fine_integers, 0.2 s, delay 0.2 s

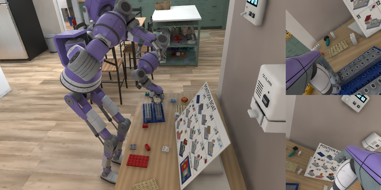R 443 -153 420, 0 0 -100, 100 0 0, 96, tips 15 -12 123, 21 106 124, 4 106 125, -13 107 122. L 402 37 34, 0 1 -100, -92 -39 -1, 15, tips 16 -26 125, 15 -67 125, 7 -45 63, -10 -43 56. Base. Camera 789 -979 761, -37 77 -52, 92 39 -7
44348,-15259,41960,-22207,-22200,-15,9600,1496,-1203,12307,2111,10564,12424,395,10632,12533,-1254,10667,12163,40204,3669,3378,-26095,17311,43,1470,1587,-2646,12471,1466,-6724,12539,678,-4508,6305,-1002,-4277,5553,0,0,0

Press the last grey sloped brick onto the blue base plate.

44373,-15267,41977,-22206,-22201,-16,9600,1492,-1200,12307,2112,10562,12425,393,10631,12533,-1256,10666,12164,40262,3725,2217,-26091,17310,40,41,1665,-4447,11975,1795,-4879,12050,679,-4512,6299,-1000,-4281,5546,1,5,1
